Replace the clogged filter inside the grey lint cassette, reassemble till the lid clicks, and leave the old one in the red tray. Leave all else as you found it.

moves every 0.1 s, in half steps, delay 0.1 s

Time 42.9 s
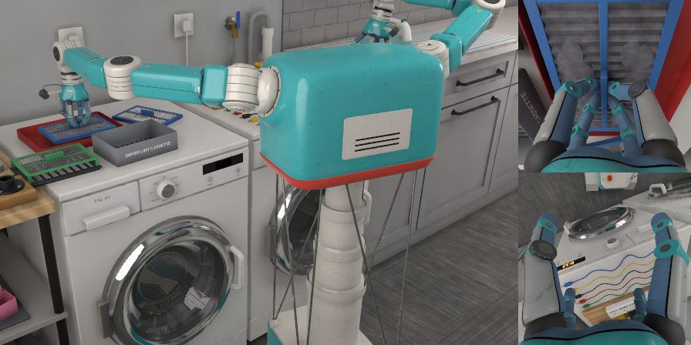C525 R589612701481598492409485539126t500428624i572500623m500572623r428500623e671571694 L368654660499600500400499508008t500510622i512500622m500489623r489500623e419602608

L502516500i478499486r523499484
Li478499486r523499484
Li478499486r523499484
L500498498i478499486r523499484
Li478499486r523499484
L500500498t500488494i482499489m500520488r519499488
Lt500495498i493500496m500508496r508500496
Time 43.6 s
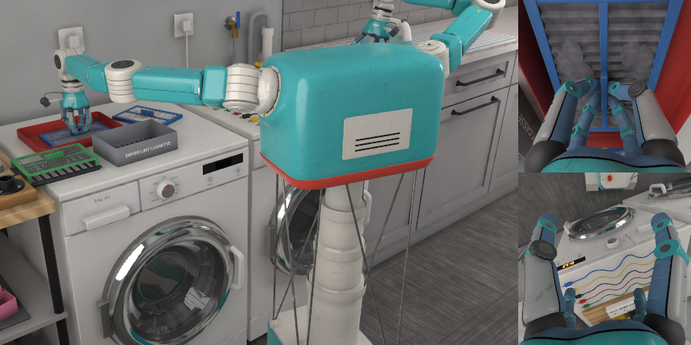C525 R589612701480598492409485539126t500428624i572500623m500572623r428500623e671571694 L368658660499600500400499508008t500511622i512500622m500489623r489500623e419604608

L500502500t500501500i501500500m500499500r499500500
Lt500502500i502500500m500498500r498500500
L500500500t500503500i503500500m500497500r497500500
L500498500t500504500i503500500m500496500r496500500
L500492500t500512500i512500500m500487500r487500500
L502472500t500513500i513500500m500484499r485500499
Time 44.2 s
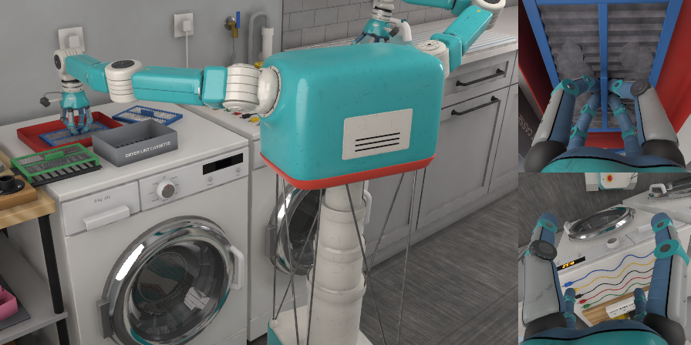C525 R589612701480598492409485539126t500428624i572500623m500572623r428500623e671571694 L368659661499600500400499508015t500515623i515500623m500486623r486500623e419604609

L504450499500502500500t500509500i509500500m500489500r490500500
L511440509500506500500m500496500
L523440521500512500500
L540452541500528500500
L556466557500546500500
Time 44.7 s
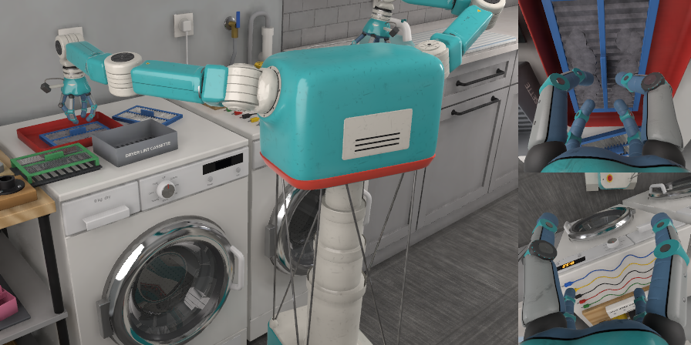C525 R589612701480598492409485539126t500428624i572500623m500572623r428500623e671571694 L370647663499600500401499513040t500527623i526500623m500473623r473500623e419599609

L570480571500554500500
L575490577500556500500
L577498578500554500500
L575500579500552500500
L577504578502554500500
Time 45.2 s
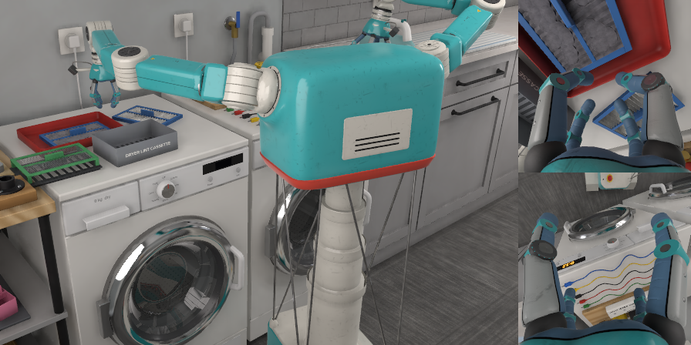C525 R589612701481598492409485539126t500428624i572500623m500572623r428500623e671571694 L388643682499600500418499557040t500527623i527500623m500473623r473500623e423597618

L575506577502556500500
L570512571500556500500
L563514564500552500500
L551514550500542500500
L535510536502532502500
